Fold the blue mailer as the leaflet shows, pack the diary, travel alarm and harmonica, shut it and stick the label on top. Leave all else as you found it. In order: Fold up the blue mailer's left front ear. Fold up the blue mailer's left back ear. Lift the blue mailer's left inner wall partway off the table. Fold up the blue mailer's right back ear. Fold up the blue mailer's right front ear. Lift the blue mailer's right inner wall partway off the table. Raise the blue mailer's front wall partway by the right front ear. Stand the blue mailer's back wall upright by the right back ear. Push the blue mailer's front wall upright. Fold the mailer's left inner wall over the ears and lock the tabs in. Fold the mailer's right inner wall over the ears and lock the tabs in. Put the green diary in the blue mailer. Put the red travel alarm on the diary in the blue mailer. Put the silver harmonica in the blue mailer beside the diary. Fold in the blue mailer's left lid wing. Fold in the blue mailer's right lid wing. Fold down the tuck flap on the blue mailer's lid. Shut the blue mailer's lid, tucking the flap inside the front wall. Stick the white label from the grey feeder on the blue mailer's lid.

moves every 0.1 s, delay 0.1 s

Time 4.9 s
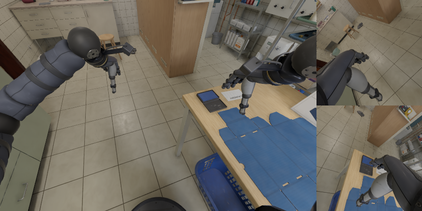C548 R560573327500600500492500600096t515488623i521606624m504606625r487607622l472604602e628562270 L453582360500600500508500400096t515512623i521394624m504394625r487393622l472396602e393567293

B556500499
B549500499
B541500499
B531500499
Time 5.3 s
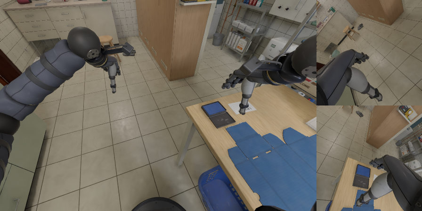C548 R560573326500600500492500600096t515488623i521606624m504606625r487607622l472604602e628562271 L454582360500600500508500400096t515512623i521394624m504394625r487393622l472396602e393567293

B521500500
L500498497 B510500500
B503500498
B500500492
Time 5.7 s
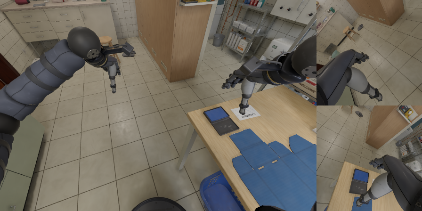C548 R560573326500600500492500600096t515488623i521606624m504606625r487607622l472604602e628562273 L454582360500600500508500400096t515512623i521394624m504394625r487393622l472396602e393567295

B499500484
B499500475
B500500467
L502500500 B500500460
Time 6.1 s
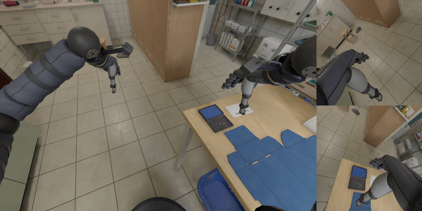C548 R560573327500600500492500600096t515488623i521606624m504606625r487607622l472604602e627562275 L454582360500600500508500400096t515512623i521394624m504394625r487393622l472396602e392567295

R501500499 B500500453
B500500447
B500500441
R501500500 B500500435
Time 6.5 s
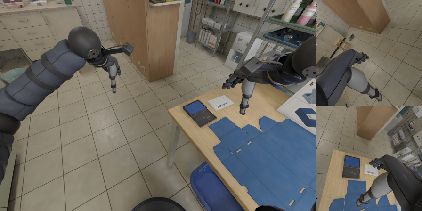C548 R560573327500600500492500600096t515488623i521606624m504606625r487607622l472604602e627562276 L454582360500600500508500400096t515512623i521394624m504394625r487393622l472396602e391567294

L501500500 B500500430
B500500426
B500500422
L500499500 B500500419
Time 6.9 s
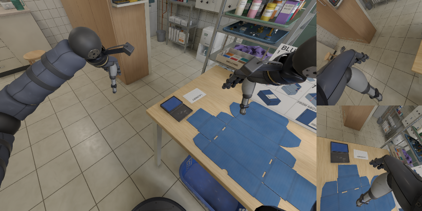C548 R560573326500600500492500600096t515488623i521606624m504606625r487607622l472604602e626562277 L454582360500600500508500400096t515512623i521394624m504394625r487393622l472396602e391567293

B500500417
B500500416
B500500415
B500500415
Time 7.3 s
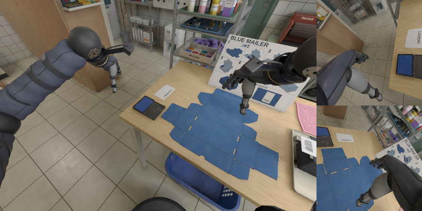C548 R560573326500600500492500600096t515488623i521606624m504606625r487607622l472604602e626562277 L454582360500600500508500400096t515512623i521394624m504394625r487393622l472396602e391567293

B500500416
B500500418
R500500499 B500500421
B500500424
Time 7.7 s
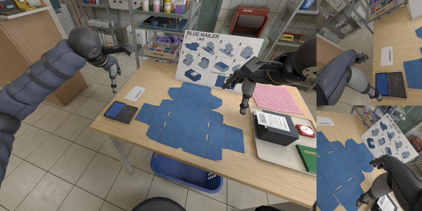C548 R560573326500600500492500600096t515488623i521606624m504606625r487607622l472604602e626562277 L454582360500600500508500400096t515512623i521394624m504394625r487393622l472396602e391567293

B500500427
B500500431
B500500437
B500500443
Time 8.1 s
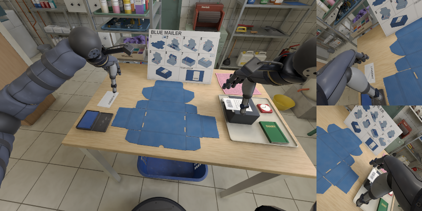C548 R560573326500600500492500600096t515488623i521606624m504606625r487607622l472604602e627562276 L454582360500600500508500400096t515512623i521394624m504394625r487393622l472396602e391567294

R499499500 L499500499 B500500449
B500500456
B500500463
R499500500 L499500500 B500500471
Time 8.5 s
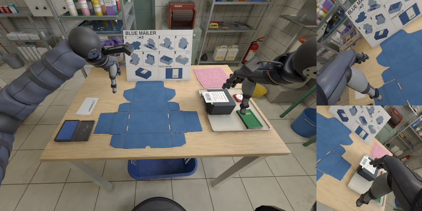C548 R560573326500600500492500600096t515488623i521606624m504606625r487607622l472604602e627562275 L454582360500600500508500400096t515512623i521394624m504394625r487393622l472396602e392567295

L498500500 B500500478
B500500486
R498500500
hold
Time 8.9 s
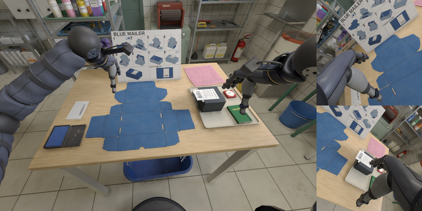C548 R560573327500600500492500600096t515488623i521606624m504606625r487607622l472604602e628562273 L454582360500600500508500400096t515512623i521394624m504394625r487393622l472396602e393567296

hold
R500499500
hold
hold
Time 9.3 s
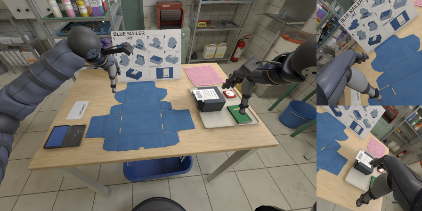C548 R560573327500600500492500600096t515488623i521606624m504606625r487607622l472604602e628562274 L454582360500600500508500400096t515512623i521394624m504394625r487393622l472396602e393567296

R500500500
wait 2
Lt503498501i500498499
Lt530479502i501490496m500493499r500498499
Lt555449491i503474485m500482496r499488496l498497498
Lt555422471i505467477m500468489r497480491l494491493
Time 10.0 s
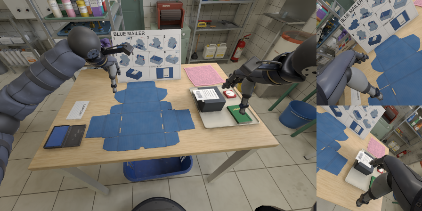C548 R560573327500600500492500600096t515488623i521606624m504606625r487607622l472604602e628562274 L454582360500600500508500400096t523508625i521393624m504392625r487393621l472396602e393567296

Lt521411454i505472477m500463480r496468480l490485487
Lt490432460i503483483m500476485r496476482l490483483
Li501492491m500489491l493489488
Lt486487494i501497497m501496496r499499499l497497496
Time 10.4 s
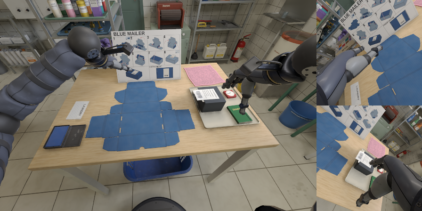C548 R560573327500600500492500600096t515488623i521606624m504606625r487607622l472604602e628562274 L454582360500600500508500400040t574412583i526361602m504352608r484361604l463384593e393567296

Lt495501504i501506506m500519513r500509508l499498498
Lt491509512i502515513m501570519r503549522l502519512
Lt484516515i502525518m501604486r506593499l510560510
Lt474516512i502518512m501584447r507590457l516580480
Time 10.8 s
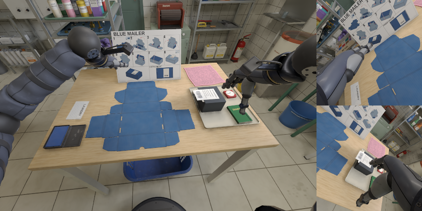C548 R560573327500600500492500600096t515488623i521606624m504606625r487607622l472604602e628562274 L454582360500600500508500400018t559403582i527365607m504376622r483374613l461384593e393567296

Lt477512507m501540445r505552440l514559453
Lt484506501i501504502r502513459l508521456
Li500507503m500501493r500500486l503501481
Lm500500494r500499494l501499495
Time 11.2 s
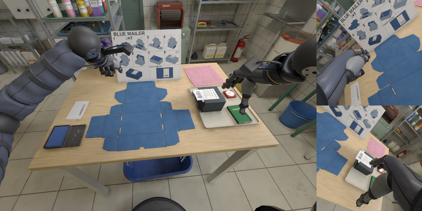C548 R560573327500600500492500600096t515488623i521606624m504606625r487607622l472604602e628562274 L454582360500600500508500400000t532414597i529384619m506460570r490463565l478464561e393567296

Rt500507501i500493501m500492500r500493500l500495503 L497502494501505500500t501502499r500499496l500500497
Rt500512501i500488501m500488500r500488500l500491505 L490506482502514499500t500502500
Rt500512501i500487501m500488500r500488500l500491504 L483509470502524499500
Rt500512500i500489500m500488500r500488500l501490504 L479511461503530498500
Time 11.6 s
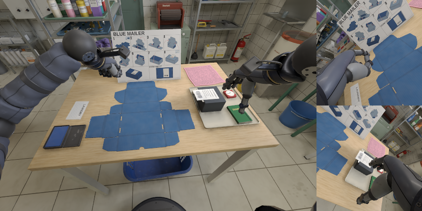C548 R560573327500600500492500600089t515495624i521598626m504599625r488600622l472600605e627562273 L452583356500600501499501400000t533420594i529390621m506460564r490462559l478463555e388569292

R491502501500496500500t500512500i500489500m500488500r500488500l501492503 L477513457503533498500
R477510504501487499500t500513500i500489500m500488500r500488500l500489502 L475515456503536498500
R462517508501478499500t500502500i500499500m500496500r500494500l500494501 L474516458504537498500
R452521510501472499500t500510500i500496500m500498500r500495500l500494500 L473517461504536497500
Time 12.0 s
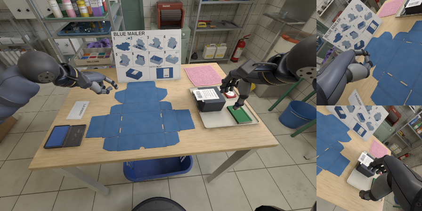C548 R555575328500600500484500599059t515510624i521584626m504584625r488585622l473588609e626564277 L443588340504600505453506412000t533422594i529390621m506460564r490462559l478463554e371572270

R446523511502468499500t500501500m500497500l500499500 L472519466503535496500
R442525511502466499500t500503500i500495500m500495500r500496500l500496500 L471521474503533496500
R439527512502465499500t500502500i500498500m500499500 L470527481503530495500
R437527513502463499500t501517497i500491499m500496499 L469536485502529494500
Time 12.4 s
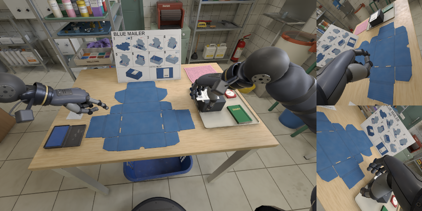C548 R533585332502600503442499581051t515514625i521580626m504580625r488580622l472582610e615574290 L431596325511599507416513447000t533422594i529390621m506460564r490462559l478463554e361567247

R437527513502463499500t500502500i500498500m500499500 L470541487501527493500
R438526513502464499500m500498500 L474539489501524493500
R442525512502466500500 L482530491501518495500
R446524511502468500500 L491515495501509498500
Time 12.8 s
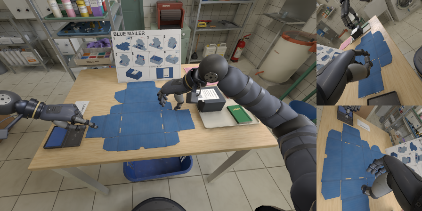C548 R507596337502600506408500540042t515520624i521576626m504578625r488578622l472580610e596583303 L419612319523597504404523483000t533422594i529390621m506460564r490462559l478463554e361570242

R452521509502471500500
R459517508502476500500
R470513506501483500500
R486507503501491500500
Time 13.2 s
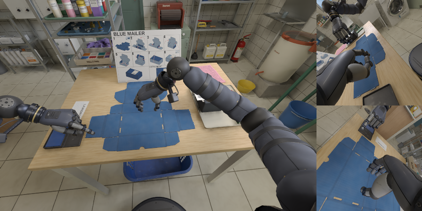C548 R485605342500600508400500498045t515517624i521577626m504577625r488578622l472580610e576586311 L417616318525597503404525491000t533422594i529390621m506460564r490462559l478463554e362571242

R497501501
hold
hold
hold
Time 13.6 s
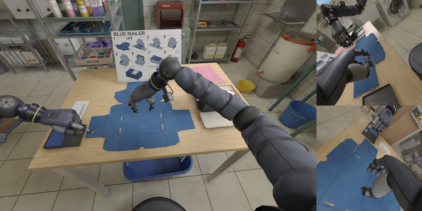C548 R481607343499600509401500490045t515517624i521577626m504577625r488578622l472580610e572586313 L417616318525597503404525491000t533422594i529390621m506460564r490462559l478463554e362572243

R501513500 L500508501
R502527499 L501516501500501501500
R502535498499501500500 L502521500e502505503
R501535498 L502523501500500501500
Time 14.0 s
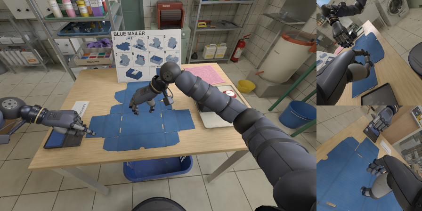C548 R482612342499600509400500490045t515517624i521577626m504577625r488578622l472580610e574589311 L417619318524597502403524491000t533422594i529390621m506460564r490462559l478463554e362573243

R501531498 L501524501500500502500
R501525498 L502524500499500503500
R500519499 L503522501500500504500
R500514500 L504520500500500505500
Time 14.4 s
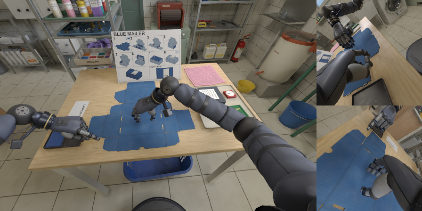C548 R482626342499600508400500491045t515517624i521577626m504577625r488578622l472580610e575595307 L418629318521598502403521491000t533422594i529390621m506460564r490462559l478463554e363576244

R500511500 L502512500
R501511500
R501512500 L500503500
Ri500502500 Li500502501
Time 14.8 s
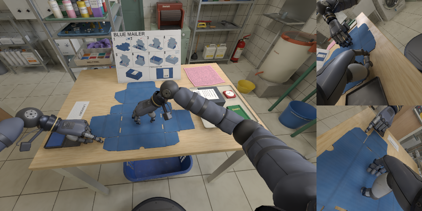C548 R482629342498600509400499491045t514516624i521576625m504577625r488578622l472580610e574596307 L418634319518598502402518491000t533422594i529388621m506460564r490462559l478463554e364579246

Rt501500500 Li500503501
Ri501503500
Li500504501
Ri501503501 L501502501
Ri501503501 L502501501
Ri501504501 L505501502i500504502
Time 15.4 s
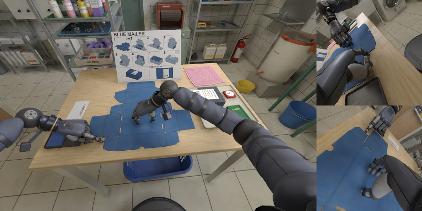C548 R482629342499600509400500491045t515516624i521576625m504577625r488578622l472580610e574596307 L419634319518598502402518491000t533422594i528389621m506460564r490462559l478463554e364579246

L508502502
L506502502
Rt501501501
Ri501505501 L502500501500500500500i501498500
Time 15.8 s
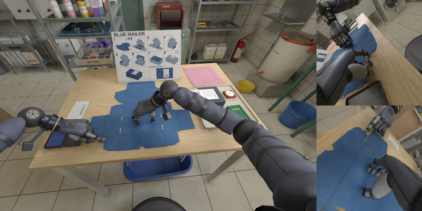C548 R482629342499600509400499491046t515516624i521576625m504577625r488578622l472580610e574596307 L421634319518598502402518491000t533422594i528394623m506460564r490462559l478463554e364579247

L503496501500500499500
Ri500505501 L504492502500500497500i501498499
Rt501500500 L505490502500500496500i501494497
Ri500506501 L507489502500500495500i501492497
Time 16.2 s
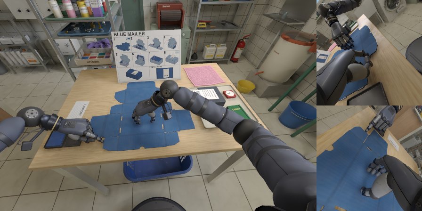C548 R482628342499600509400500491045t515517625i521576625m504577625r488578622l472580610e574596307 L422632319521598502403521491000t533422594i528397624m506460564r490462559l478463554e364579246

L506490502500500496500i500491497
L497498501500500499500i501488496
Ri501507501 L487507500500500503500i501487496
L488515500499500504500
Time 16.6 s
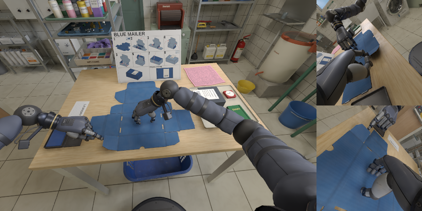C548 R482628342499600509400499491045t515516624i521576625m504577625r488578622l472580610e574596307 L422629319525597503404525491000t533422594i529395623m506460564r490462559l478463554e364578246

Ri501507501 L494518501499500503500i500499500
Rt502500501 L498514501i499503501
L499505501500500501500i499504501
Ri500508501 Li500502501
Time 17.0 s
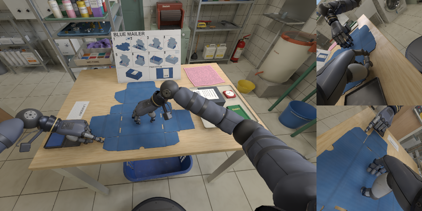C548 R482628342498600509400499491045t515517624i521576625m504577625r488578622l472580610e574596307 L419635319521598502403521491000t533422594i529387620m506460564r490462559l478463554e364579246

Rt502499500 Li500504501
Li500504501
Rt502498500 L500501502500500502500
L500500502499500504500i499504502
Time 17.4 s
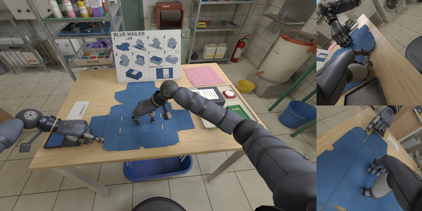C548 R482628342498600509400499491045t515517624i521577626m504577625r488578622l472580610e574596307 L419634319520598502402520491000t533422594i529389620m506460564r490462559l478463554e364579245

L504500502
L508501502i499504502
L507502502
Rt502498501i501509501
